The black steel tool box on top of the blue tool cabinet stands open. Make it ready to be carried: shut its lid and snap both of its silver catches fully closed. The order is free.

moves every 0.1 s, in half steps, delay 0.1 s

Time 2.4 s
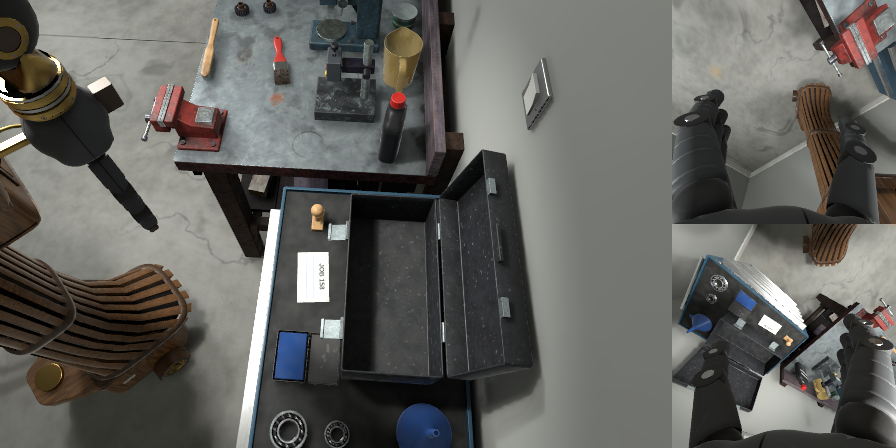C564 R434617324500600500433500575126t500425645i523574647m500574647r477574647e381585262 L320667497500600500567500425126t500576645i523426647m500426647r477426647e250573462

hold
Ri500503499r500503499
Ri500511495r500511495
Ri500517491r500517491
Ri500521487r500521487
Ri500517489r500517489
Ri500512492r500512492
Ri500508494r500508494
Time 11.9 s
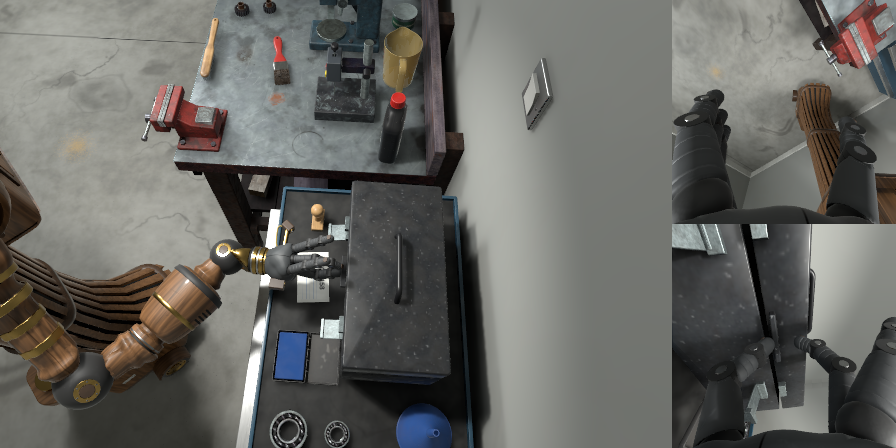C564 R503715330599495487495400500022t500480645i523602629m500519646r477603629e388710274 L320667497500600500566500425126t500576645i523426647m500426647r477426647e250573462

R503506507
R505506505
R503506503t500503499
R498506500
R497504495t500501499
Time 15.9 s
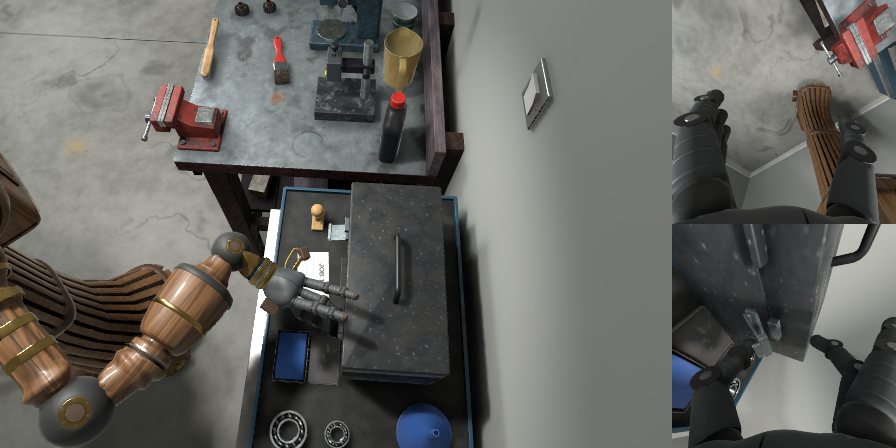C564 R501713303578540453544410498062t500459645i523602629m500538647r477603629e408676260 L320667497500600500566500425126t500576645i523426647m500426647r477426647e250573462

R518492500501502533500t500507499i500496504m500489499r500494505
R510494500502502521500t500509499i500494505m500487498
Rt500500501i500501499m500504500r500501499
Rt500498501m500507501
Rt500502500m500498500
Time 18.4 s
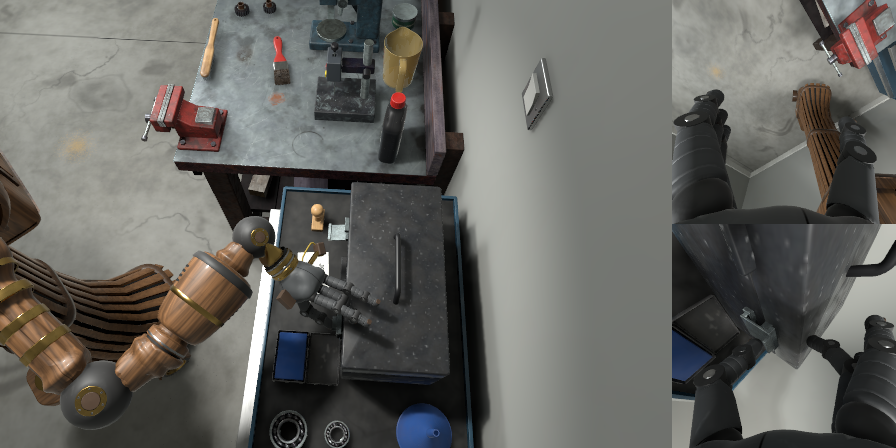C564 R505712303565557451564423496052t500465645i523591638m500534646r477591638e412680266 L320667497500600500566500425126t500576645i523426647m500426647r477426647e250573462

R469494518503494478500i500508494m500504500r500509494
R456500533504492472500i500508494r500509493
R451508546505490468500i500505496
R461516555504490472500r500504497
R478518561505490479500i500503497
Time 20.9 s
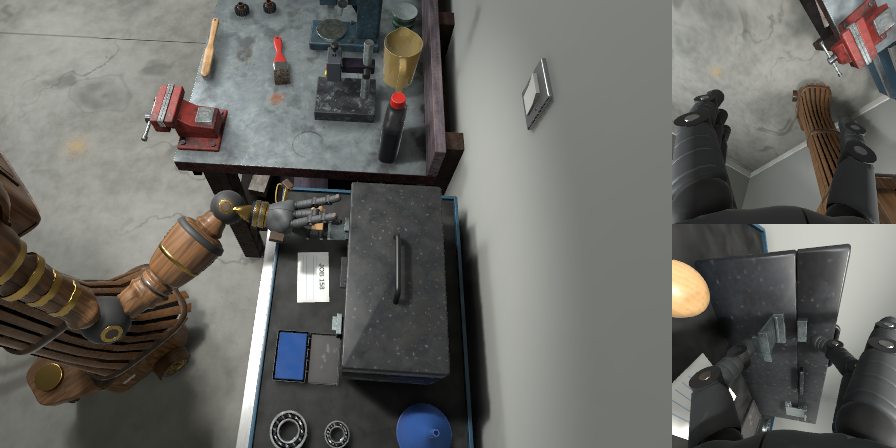C564 R500723358597520488520402499062t500459645i523600631m500538646r477603629e383727306 L320667497500600500566500425126t500576645i523426647m500426647r477426647e250573462

R506458499500500518500
R510462500502500529500
R516466500502500535500t500501500i500502498m500499500
R519474498500500535500i500504497m500500501
R519482498500500535500i500502498m500499500
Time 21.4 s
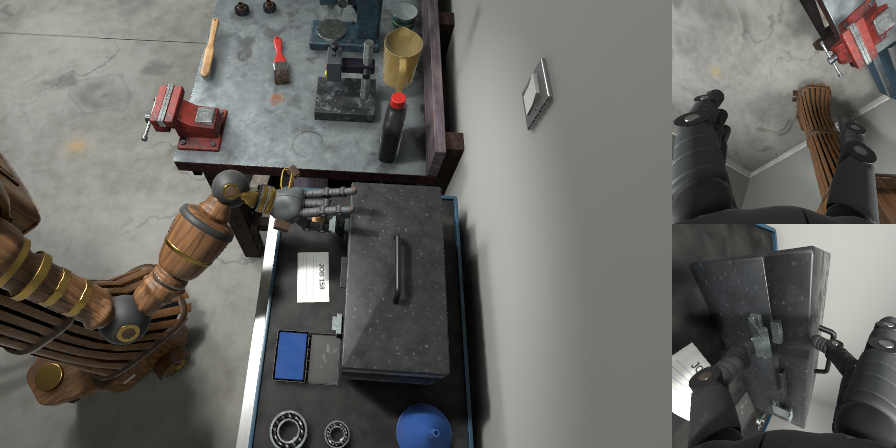C564 R503713358590542489542409498062t500459645i523600632m500538646r477603629e396720304 L320667497500600500566500425126t500576645i523426647m500426647r477426647e250573462

R519488498502500535500t500504500m500494500r500498501
R516492500503500533500t500508499i500496503m500488498r500494505
R510494500502500521500t500510499i500494505m500486498r500494505
Rt500501500i500501499m500504501r500502498
R498500500500500502500t500497500m500508501
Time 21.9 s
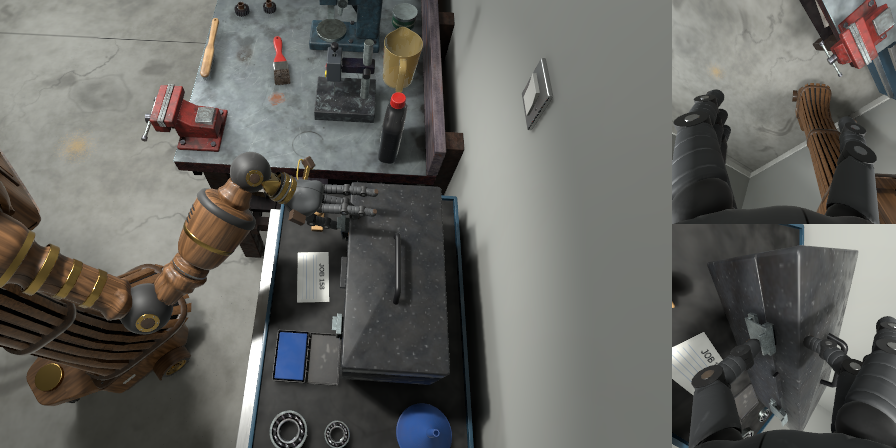C564 R507711358576564490564423497048t500465644i523598633m500530645r477598633e409712308 L320667497500600500566500425126t500576645i523426647m500426647r477426647e250573462

Rt500503500m500497500
Rt500507499i500499501m500488498r500499501
Rt500509499i500496504m500486498
Rt500505500i500495504m500491499
Rm500491499r500497503
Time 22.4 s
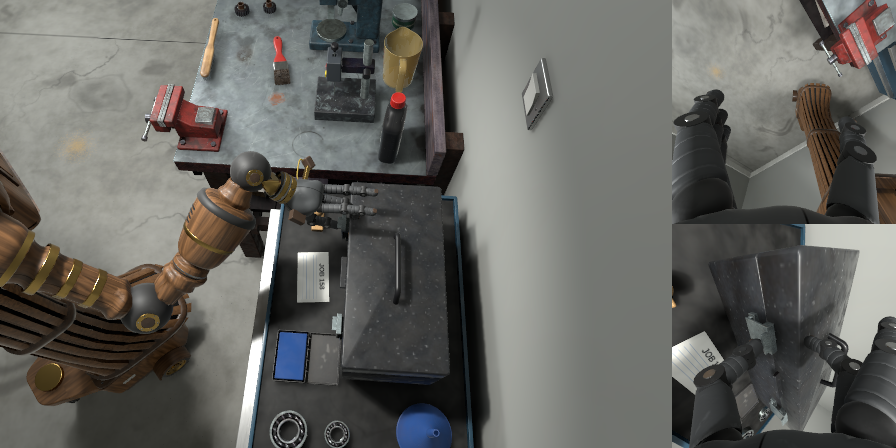C564 R507711358576564489564423497047t500467644i523599632m500531646r477600631e410712308 L320667497500600500566500425126t500576645i523426647m500426647r477426647e250573462

Rt500505499m500489498r500496503
Rt500507499i500497502m500487498r500495504
Rt500508499i500497502m500486497r500495504
Rt500509498i500496503m500484496r500496503
Rt500510498m500483496r500496503
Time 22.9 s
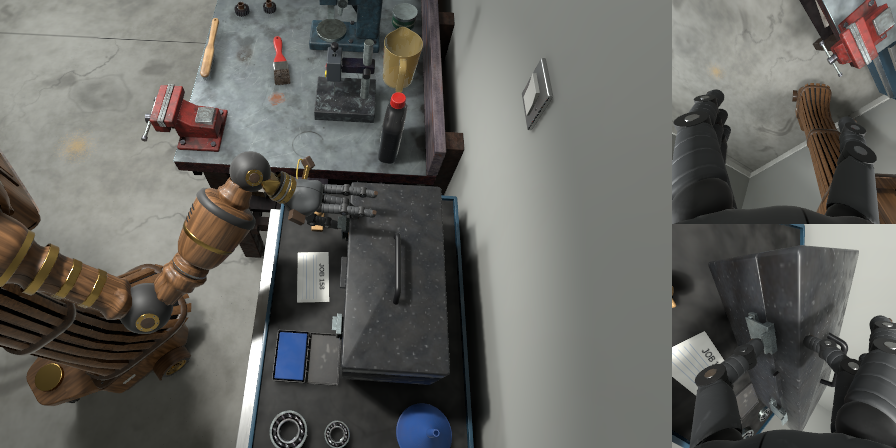C564 R507711358576564490564423497045t500467645i523594636m500530646r477595636e410712308 L320667497500600500566500425126t500576645i523426647m500426647r477426647e250573462

Rt500510498i500497502m500482496
Rt500511498i500497502m500480495r500497502
Rt500512497i500497502m500479494r500497502
Ri500497502m500478494
Rt500513497i500497502m500476493r500497502
hold
Rt500515496i500497502m500474492r500498501
Rt500516496i500497502m500473491r500498501
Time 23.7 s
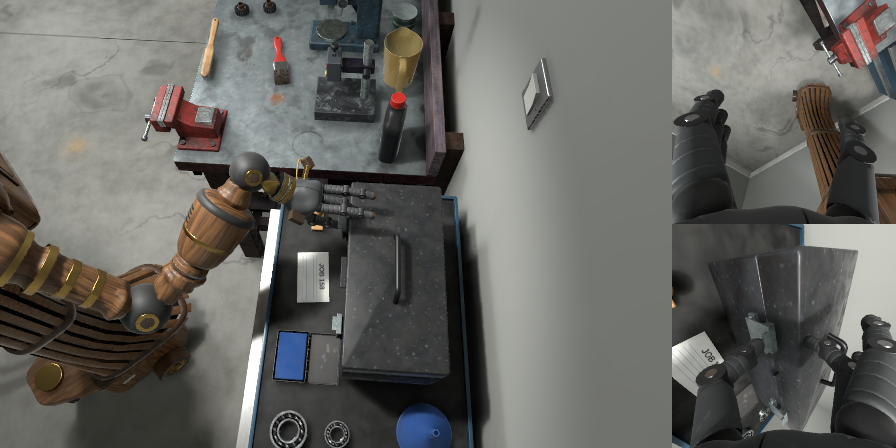C564 R507711358576564490564423497044t500468645i523588640m500530646r477588640e409712308 L320667497500600500566500425126t500576645i523426647m500426647r477426647e250573462

Ri500497502m500472491r500498501
Ri500497501m500474492r500497502
Rt500509498i500499500m500482495r500498501
Rt500504499i500502499m500489498r500501499
Rt500500499i500506497m500494499r500504497
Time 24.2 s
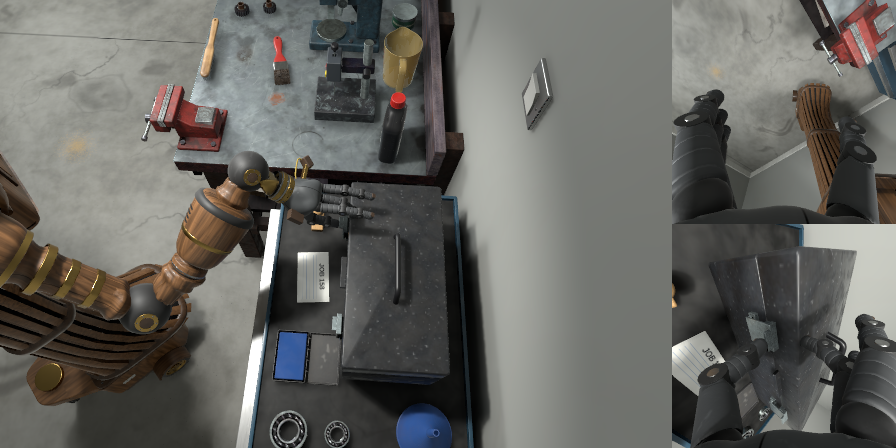C564 R506710358577563490564423497038t500472644i523584642m500527646r477585642e409712308 L319667497500600500566500425126t500576645i523426647m500426647r477426647e250573462

Rt500500499i500507496r500507496
Rt500501500i500506496r500507496
R502502500500500500500i500505497r500505497
Ri500504497r500503498
Rt500504500m500492499
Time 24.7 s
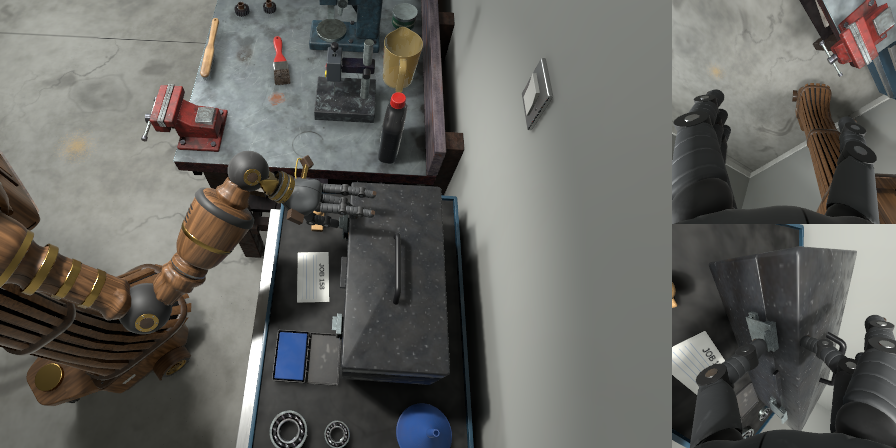C564 R506710358577563490563423497039t500470644i523592637m500527646r477592637e409712308 L320667497500600500566500425126t500576645i523426647m500426647r477426647e250573462

Ri500502498
Ri500501499r500501499
R500500500500500500500
hold
Rt500504499m500491498
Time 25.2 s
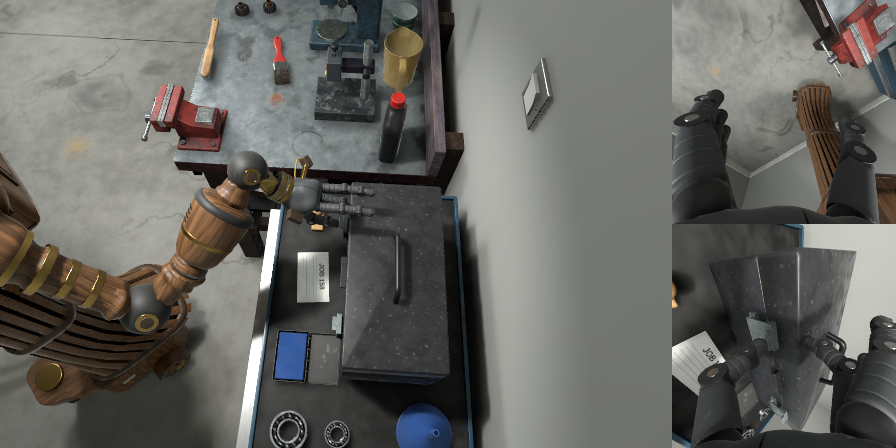C564 R506710358577563490563423497038t500471644i523595635m500527646r477594636e409712308 L320667497500600500566500425126t500576645i523426647m500426647r477426647e250573462

hold
Rt500502500m500494499
Rt500501500m500499500
Rt500498500m500501500
Rt500497500m500503500
Rt500496500m500504500
Rt500493500i500501499m500507500r500501499
Rt500495500i500504497m500507500r500504497
Ri500506495m500504500r500506495
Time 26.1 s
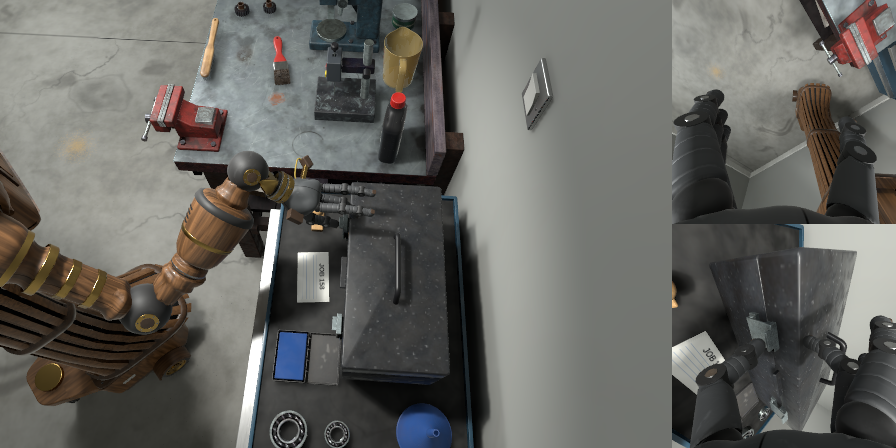C564 R506711358577563490563423497045t500468644i523595635m500531647r477595635e409712308 L320667497500600500566500425126t500576645i523426647m500426647r477426647e250573462

Rt500498500i500506495r500506495
hold
R496500499t500495500i500503498m500503500r500503498
R484502498499500494500
R466502498499500487500t500493500m500506500
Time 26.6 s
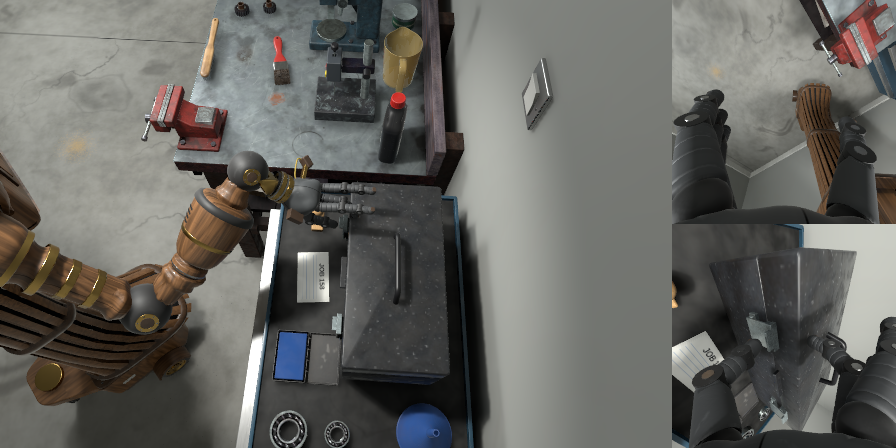C564 R506711358577563490563423497054t500464644i523602630m500535646r477602630e409712308 L320667497500600500567500425126t500576645i523426647m500426647r477426647e250573462

R447496500499500485500
R432488501500500482500t500494500m500506500
R423486503500500480500
R423484503498500479500t500494500m500506500
R432482503498500479500
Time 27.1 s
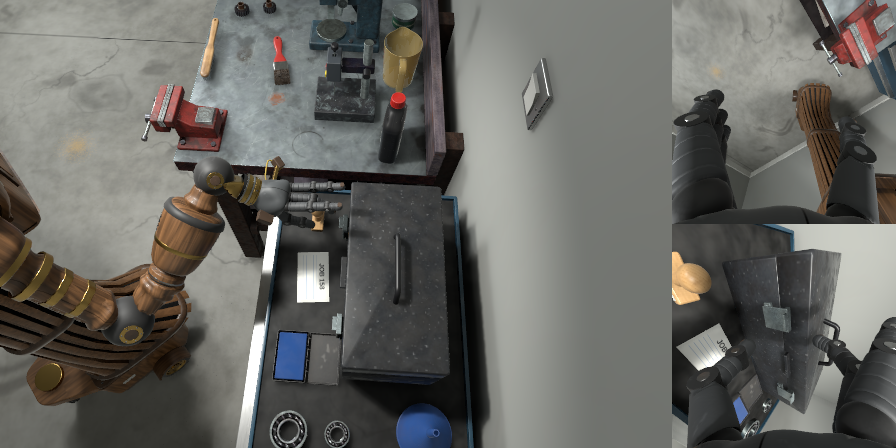C564 R491709358586551490551414497068t500456644i523603629m500542647r477603629e397719303 L320667497500600500566500425126t500576645i523426647m500426647r477426647e250573462

R444484502498502483500t500494500m500505500
R461488501499502487500t500495500m500505500
R477492501500500492500
R492496500
hold
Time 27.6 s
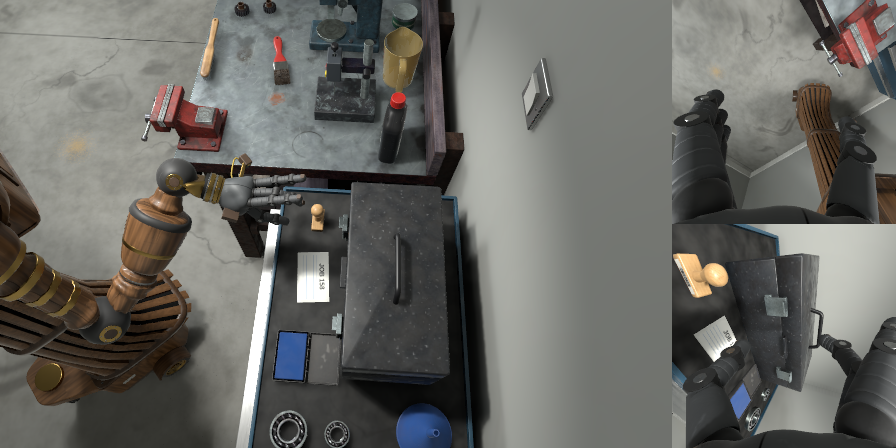C564 R478705359592538489538408498082t500450644i523603629m500549647r477602629e382727306 L320667497500600500566500425126t500576645i523426647m500426647r477426647e250573462

hold
hold
R498500500
hold
hold
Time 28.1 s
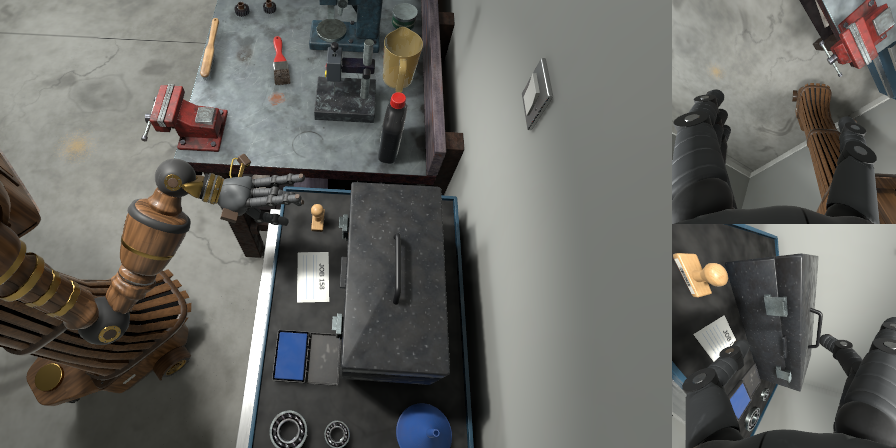C564 R478705359592538489538407498083t500449644i523603629m500550647r477602629e382727306 L320667497500600500566500425126t500576645i523426647m500426647r477426647e250573462

hold
hold
hold
hold
hold
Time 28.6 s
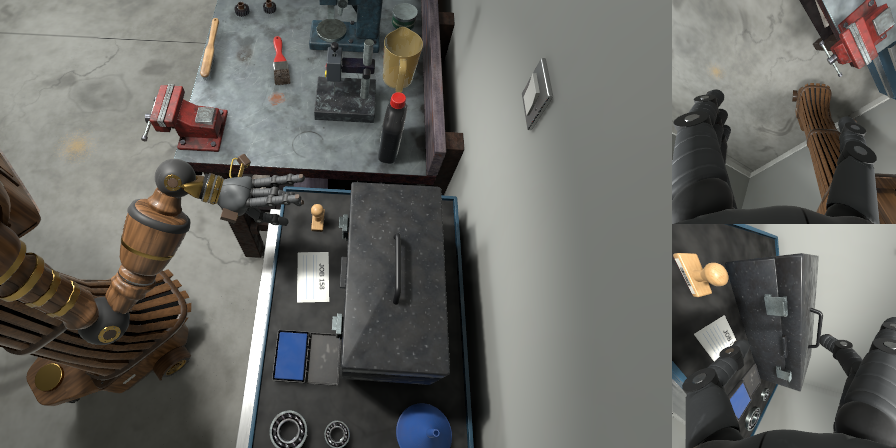C564 R478705359592538489538407498083t500449644i523603629m500550647r477602629e382727305 L320667497500600500566500425126t500576645i523426647m500426647r477426647e250573462

hold
hold
hold
hold
hold
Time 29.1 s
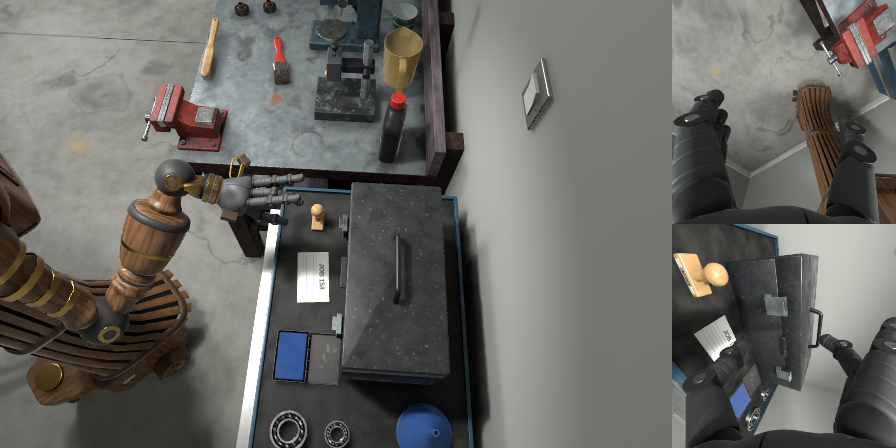C564 R478705359592538489538407498083t500449644i523603629m500550647r477602629e382727305 L320667497500600500566500425126t500576645i523426647m500426647r477426647e250573462

done
